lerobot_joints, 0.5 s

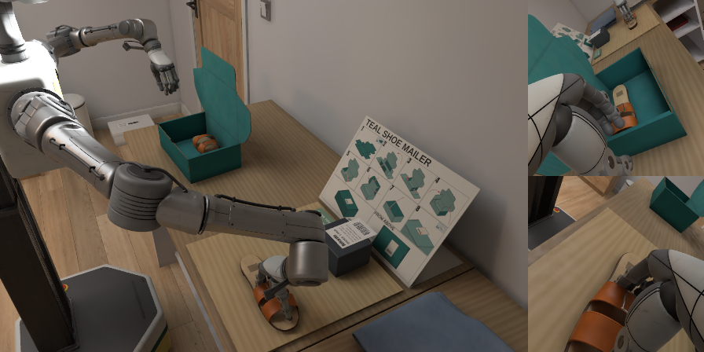R joints 44 85 -66 61 138 -84 -117, 458 -659 37, 0 0 -100, -3 100 0, 104, tips 9 -10 133, 25 108 136, 6 113 136, -11 113 132. L joints 25 78 -13 129 107 -66 -26, 487 285 196, 2 -8 -100, -26 96 -9, 35, tips 14 -25 134, 25 -76 135, 6 -77 135, -11 -77 131. Torso joints 699. Base. Camera 143 -1246 857, 37 73 -57, 89 -45 0
{"right_j1.pos": 44.2, "right_j2.pos": 85.3, "right_j3.pos": -66.0, "right_j4.pos": 61.1, "right_j5.pos": 138.3, "right_j6.pos": -84.1, "right_j7.pos": -116.6, "right_grip.pos": 100, "right_thumb_x.pos": 8.8, "right_thumb_y.pos": -10.1, "right_thumb_z.pos": 132.9, "right_index_x.pos": 25.0, "right_index_y.pos": 107.7, "right_index_z.pos": 136.3, "right_middle_x.pos": 6.3, "right_middle_y.pos": 112.8, "right_middle_z.pos": 135.5, "right_ring_x.pos": -11.5, "right_ring_y.pos": 113.3, "right_ring_z.pos": 131.6, "left_j1.pos": 24.6, "left_j2.pos": 77.8, "left_j3.pos": -13.4, "left_j4.pos": 129.5, "left_j5.pos": 106.8, "left_j6.pos": -65.9, "left_j7.pos": -26.3, "left_grip.pos": 34, "left_thumb_x.pos": 14.4, "left_thumb_y.pos": -25.2, "left_thumb_z.pos": 133.6, "left_index_x.pos": 24.6, "left_index_y.pos": -76.1, "left_index_z.pos": 134.9, "left_middle_x.pos": 6.2, "left_middle_y.pos": -76.6, "left_middle_z.pos": 135.1, "left_ring_x.pos": -11.2, "left_ring_y.pos": -77.0, "left_ring_z.pos": 130.8, "t1.pos": 699.1, "forward.pos": 0.0, "left.pos": 0.0, "turn_left.pos": 0.0}

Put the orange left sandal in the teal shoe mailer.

{"right_j1.pos": 44.2, "right_j2.pos": 85.4, "right_j3.pos": -65.9, "right_j4.pos": 61.1, "right_j5.pos": 138.2, "right_j6.pos": -84.1, "right_j7.pos": -116.7, "right_grip.pos": 88, "right_thumb_x.pos": 9.8, "right_thumb_y.pos": -2.6, "right_thumb_z.pos": 134.0, "right_index_x.pos": 24.9, "right_index_y.pos": 107.7, "right_index_z.pos": 135.3, "right_middle_x.pos": 6.3, "right_middle_y.pos": 106.8, "right_middle_z.pos": 135.5, "right_ring_x.pos": -11.5, "right_ring_y.pos": 108.3, "right_ring_z.pos": 131.6, "left_j1.pos": 24.6, "left_j2.pos": 77.8, "left_j3.pos": -13.4, "left_j4.pos": 129.5, "left_j5.pos": 106.8, "left_j6.pos": -65.9, "left_j7.pos": -26.3, "left_grip.pos": 34, "left_thumb_x.pos": 14.5, "left_thumb_y.pos": -25.7, "left_thumb_z.pos": 133.6, "left_index_x.pos": 24.7, "left_index_y.pos": -76.2, "left_index_z.pos": 134.8, "left_middle_x.pos": 6.2, "left_middle_y.pos": -76.0, "left_middle_z.pos": 135.3, "left_ring_x.pos": -11.2, "left_ring_y.pos": -77.0, "left_ring_z.pos": 130.8, "t1.pos": 699.1, "forward.pos": -0.1, "left.pos": 0.1, "turn_left.pos": 0.0}
